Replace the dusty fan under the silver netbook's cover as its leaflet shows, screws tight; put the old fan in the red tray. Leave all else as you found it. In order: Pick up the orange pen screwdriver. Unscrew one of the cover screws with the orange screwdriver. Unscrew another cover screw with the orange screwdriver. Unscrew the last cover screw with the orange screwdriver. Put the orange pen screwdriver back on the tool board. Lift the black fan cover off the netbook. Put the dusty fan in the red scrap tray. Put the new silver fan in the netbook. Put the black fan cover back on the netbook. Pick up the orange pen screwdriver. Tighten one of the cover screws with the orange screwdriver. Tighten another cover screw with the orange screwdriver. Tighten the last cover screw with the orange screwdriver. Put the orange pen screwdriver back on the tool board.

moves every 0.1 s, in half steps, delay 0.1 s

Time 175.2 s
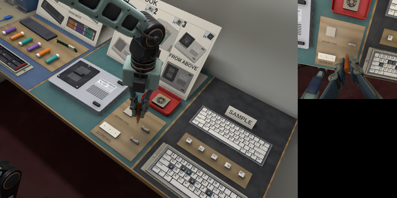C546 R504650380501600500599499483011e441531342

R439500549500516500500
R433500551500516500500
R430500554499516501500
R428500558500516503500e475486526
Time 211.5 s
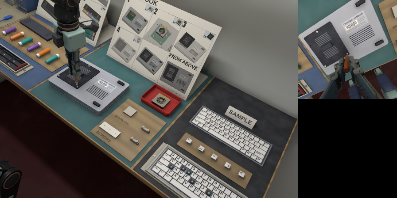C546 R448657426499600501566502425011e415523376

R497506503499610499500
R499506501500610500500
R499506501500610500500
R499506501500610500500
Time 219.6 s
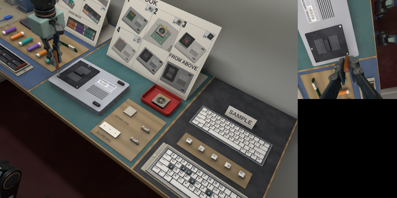C546 R427656440500600501437501423011e394523389

R501508501499620499500
R503508503500620500500
R503506500501612499500e474510516
R501498501500568497500
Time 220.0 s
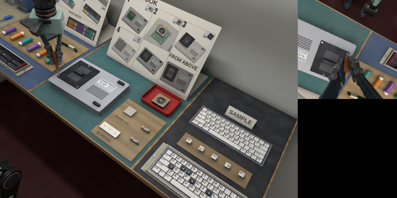C546 R428656440500600500400500501011e386525393

R500488500499518499500
R500488500500456500500
R497494500501406501500
R499500499501386501500
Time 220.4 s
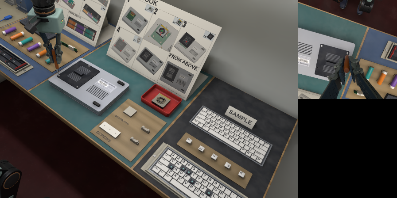C546 R428655440501600500400501495011e385524393

R499500499501384501500
R499498499501384501500
R499500499500384500500
R499502499500384500500
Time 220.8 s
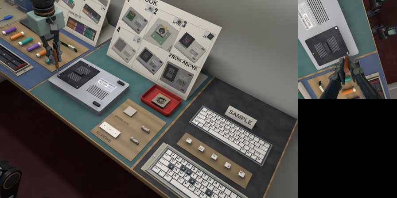C546 R427655440501600501440501420011e392522388

R499500499499382501500
R500500497500382503500
R500500497500382503500
R503500497501382501500
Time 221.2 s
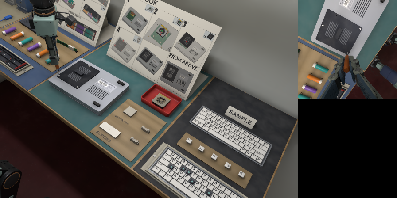C546 R427655440499600501526501403011e398522385

R501500499501384501500
R501500499500384500500
R503500500500382500500
R503500500499382501500
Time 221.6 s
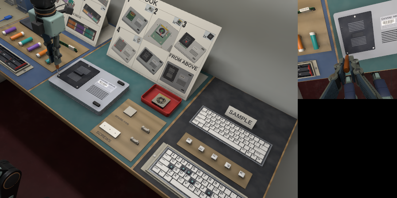C546 R427655439499600500591501459011e404522383

R503502500499382501500
R503502500501382501500
R501500499501384501500
R501500501501382501500
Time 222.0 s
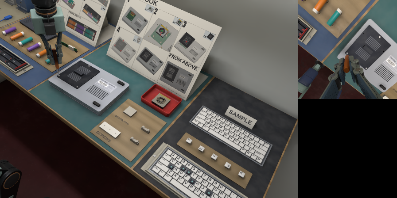C546 R428655439499600499589501546011e411523380

R500500503500382500500
R501500501500382500500e539512486
R501500501499382501500
R501500501500384503500
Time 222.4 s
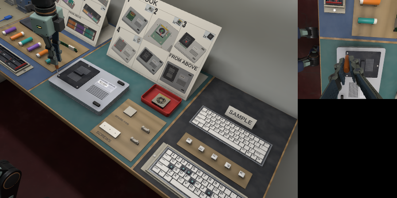C546 R428655440501600499520501598011e418525377

R498502504501384501500
R497502503501384501500
R499500501500392500500
R500500500500432500500
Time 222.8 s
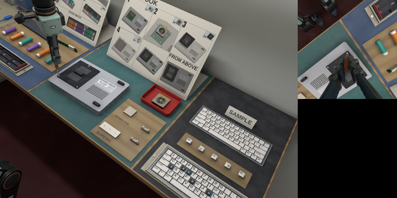C546 R428655440501600499437501578011e426528374

R500500500500476500500
hold
hold
R500504500499500501500
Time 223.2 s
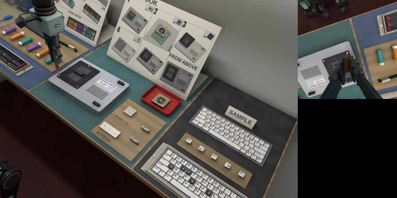C546 R428655440501600499423501563011e429529373

R500508500
R500510500
R499510499500508500500
R499510499500550500500
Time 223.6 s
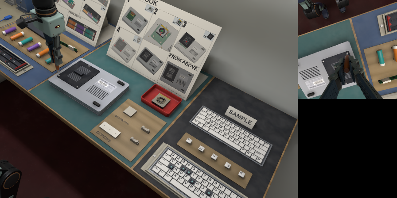C546 R428656440501600499423501564011e429530374

R500510497500594500500
R500510497500614500500
R502510496500618500500
R499510496499620499500
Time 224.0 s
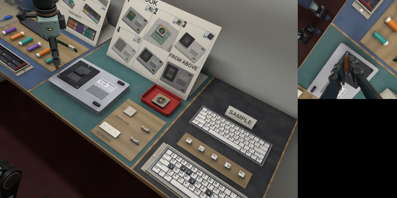C546 R428656440500600499481501598011e424528376

R499510496499620499500
R497510497499618499500
R497510497499620501500
R497510497499620501500
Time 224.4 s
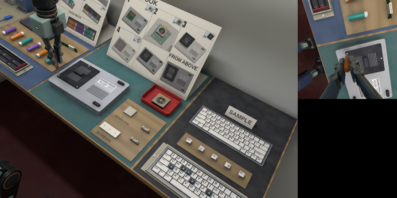C546 R428656439499600500564501576011e417525379

R497510497499620499500
R496510498499620499500
R496510498499618499500
R497510500500618500500
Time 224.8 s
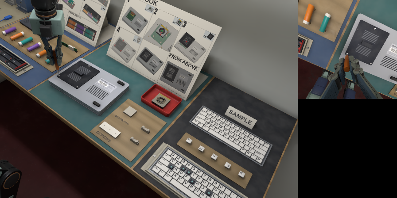C546 R428656439499600501600501497011e409523381

R497510500500618500500
R496510501499620501500
R496510501499620501500
R497510500499620499500
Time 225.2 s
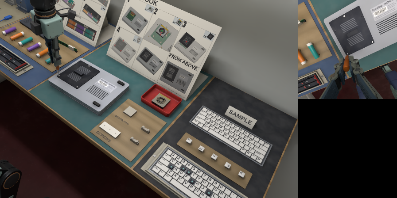C546 R428656440500600501560501420011e403522384

R496510501499618499500
R497510503500618500500
R499510501500620500500
R499510501500620500500
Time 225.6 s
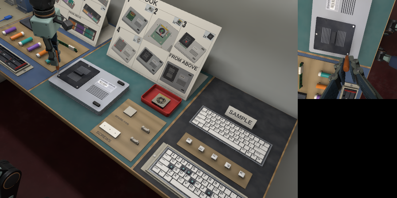C546 R428656440501600501476501403011e395523388

R500510503500620500500
R500510503500620500500
R500510503499618499500
R500510503500618497500
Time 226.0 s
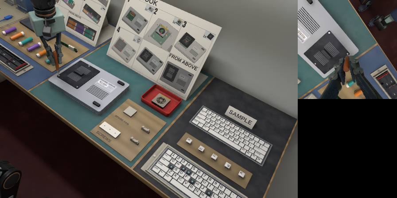C546 R428656440501600500409501458011e388524392

R501508501500610497500
R501498501501570499500
R500490500500518500500
R500488500500456500500
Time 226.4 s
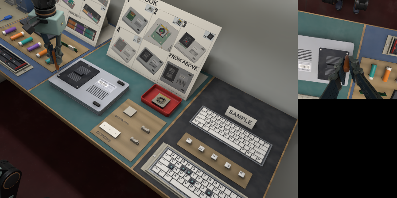C546 R428656440501600499402501519011e382526395

R497494500500408500500
R497500500501388501500
R499500499501382501500
R499500499501384501500
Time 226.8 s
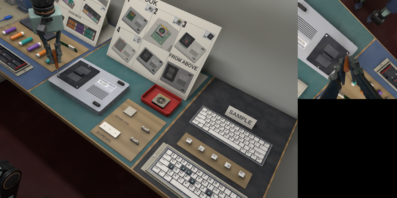C546 R427655440501600500412501453011e386524392

R499500499501384501500
R500500497499382501500
R500500497499384501500
R499500499501382501500
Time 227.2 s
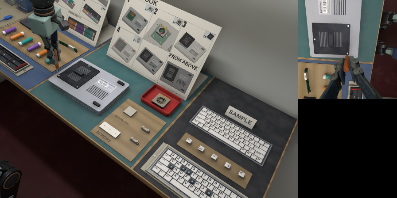C546 R427655440501600501481501402011e393522388

R500500497501382501500
R500500497501384501500
R501502499499384501500
R503502497499382501500
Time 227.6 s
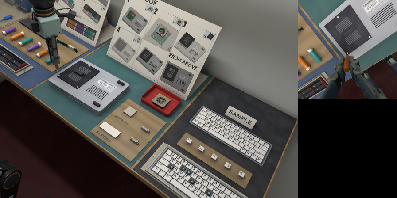C546 R427655439500600501564501423011e400521384

R503500497501382501500
R503500500501382501500
R503500500500382500500
R501500501500382500500
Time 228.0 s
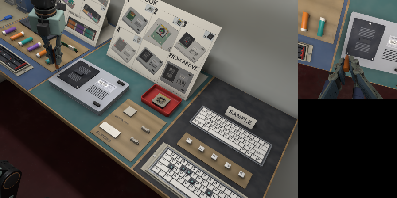C546 R428655439499600501600501491011e406522382

R501500501501382501500
R501500501500382503500
R503502503499382501500
R503502503500384500500
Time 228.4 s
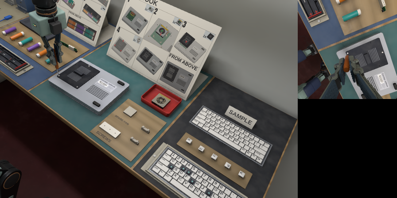C546 R428655439499600499560502580011e413523379

R500500503501384501500
R499500501501382501500
R499500501501384501500
R499502501501382501500
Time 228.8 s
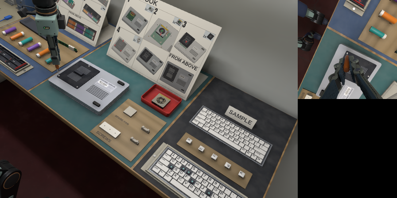C546 R428655440500600499476501597011e420526377

R500500503500390500500
R499500501500432500500
hold
hold
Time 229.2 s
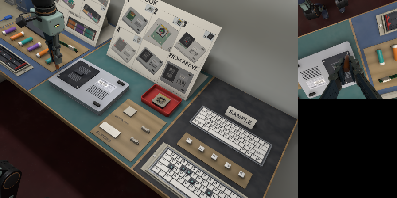C546 R428655440501600499423501564011e426528375

R500500500500500500500
hold
R500500500
R500504500497500503500
R500508500496500504500
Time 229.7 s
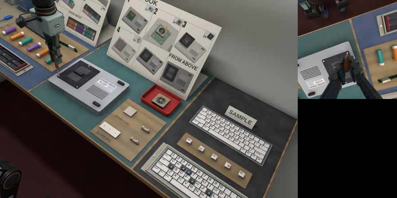C546 R428655440501600499423501563011e426528375

R501510501496500504500
R501510501499508501500
R501508499500548500500
R502508496500594497500
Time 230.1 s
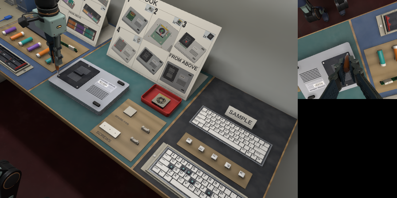C546 R428657440498600496427501569011e428530376

R502508496500614497500
R502508496499618499500
R499508496499618499500
R499508496499618499500
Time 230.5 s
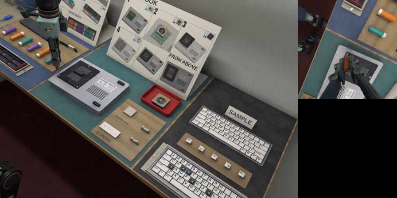C546 R429657440497600499503501600011e422527378

R499508496499620499500
R499508496497620500500
R496508496497618500500
R494508497499620499500
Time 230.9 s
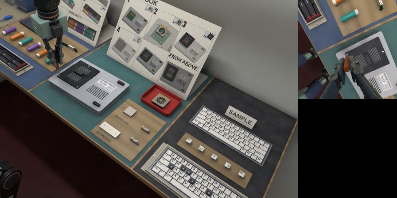C546 R428657439497600502580501560011e414524379

R494508497499620499500
R496508498499618501500
R496508498499620501500
R494508500499620499500
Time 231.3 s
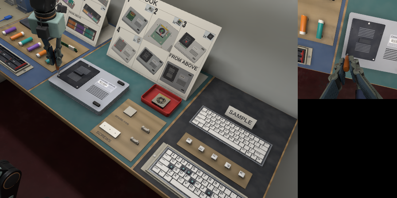C546 R428657439499600504599501486011e406522382

R496508501499618499500
R496508501500618500500
R497508503500620500500
R497508503500618500500
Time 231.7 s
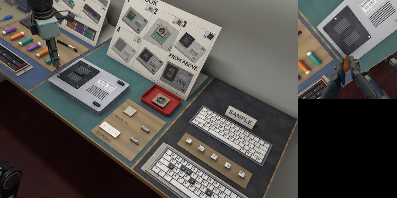C546 R427657439503600502541501409011e397522386

R498508504500618500500
R500508503500620500500
R500508503501620499500
R500508503501620499500
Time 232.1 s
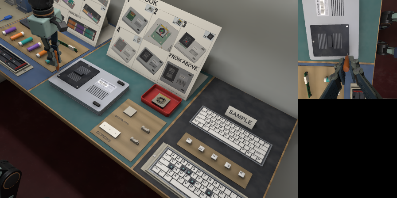C546 R427657440503600499456500410011e390524391

R501508504500620497500
R503508503499620499500
R503508503500618497500
R503506500500610497500
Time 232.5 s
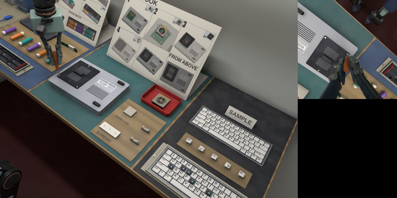C546 R428657440502600496405500469011e383527396

R501496501500570497500
R500488500501518499500
R499488499501456499500
R499494499500406500500
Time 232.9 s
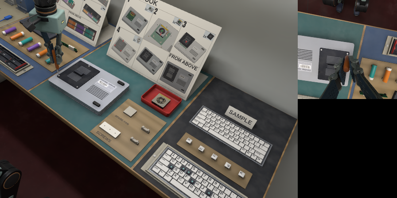C546 R428655440501600497401501514011e379528398

R497500500499386501500
R497500500500384503500
R499500499501384501500
R500500497501384501500
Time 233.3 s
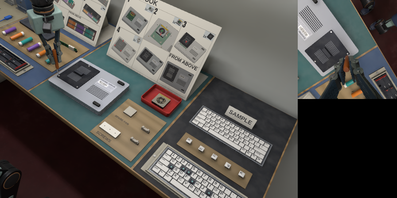C546 R427655440503600497418501443011e384525393

R497500497500384503500
R497500497500384503500
R500500497501382501500
R502500496501384501500
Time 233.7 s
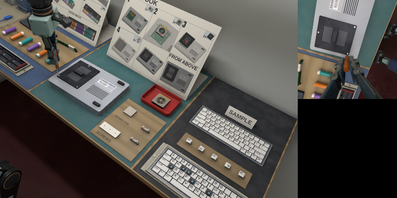C546 R427655440503600501504501400011e391522388

R502500496501384501500
R503500497500382500500
R501500499499382501500
R501500499499382501500
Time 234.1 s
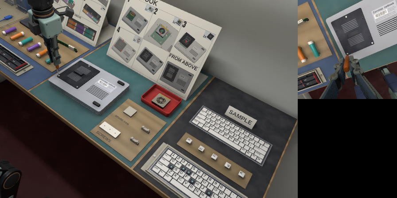C546 R427655439502600503572501431011e399521384

R504502499501382501500
R503500500501384501500
R503500500501382501500
R503500503500382500500
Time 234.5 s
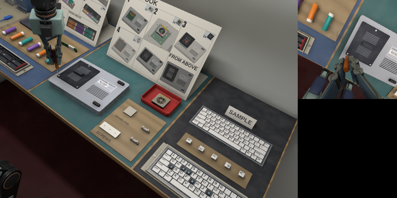C546 R428655439498600503597501524011e407522381

R503500503500382500500
R501502501500384503500
R501502501500384503500
R503500503501382501500
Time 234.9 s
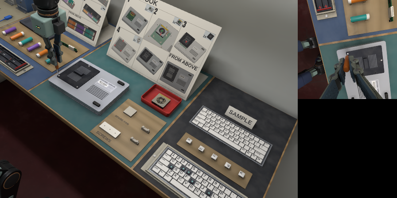C546 R428655439496600500541502591011e415524379

R500500503501382501500
R498500504500384500500
R498500504501384501500
R499500501501390501500
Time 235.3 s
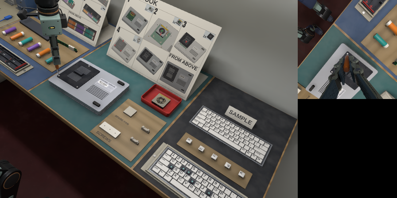C546 R428655440498600497455502589011e422527377

R500500500501432501500
R500500500500476500500
hold
hold
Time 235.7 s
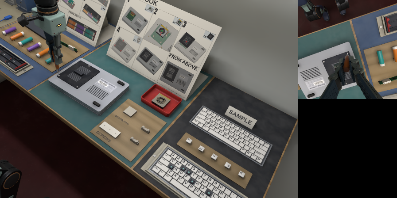C546 R428655440499600497422501563011e426529376

R500504500
R499508501499500501500
R499512501
R500512500499508499500
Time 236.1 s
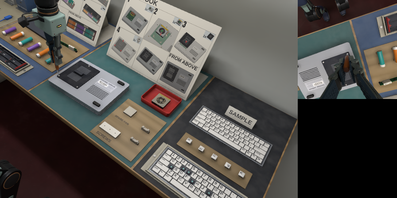C546 R428656441498600496422501563011e427529376

R501508499499550499500
R503508497500594500500
R502508496501614499500
R500508494500620497500
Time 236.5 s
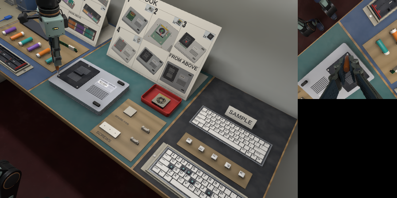C546 R428657440496600497459501591011e425529378

R499508496499620499500
R499508496497620500500
R497508497497620500500
R496508496499620499500
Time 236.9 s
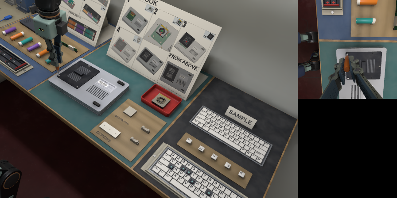C546 R429657440496600501546501589011e417525379

R496508496499620499500
R496508496499620501500
R496508498499618501500
R494508500497618500500
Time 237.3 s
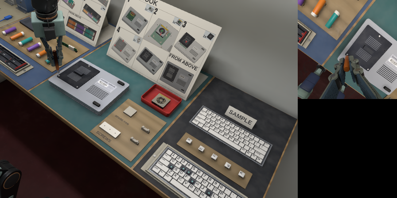C546 R428657439498600504595501530011e409522381

R494508500497620500500
R494508500500618500500
R496508501500620500500
R496508501500620500500
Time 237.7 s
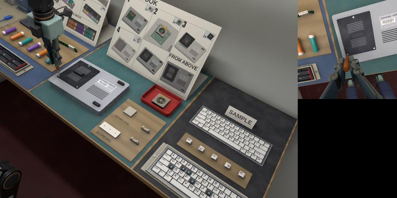C546 R427657439502600504577501436011e400521384

R497508503500620500500
R497508503500620500500
R498508504500620500500
R498508504500620500500
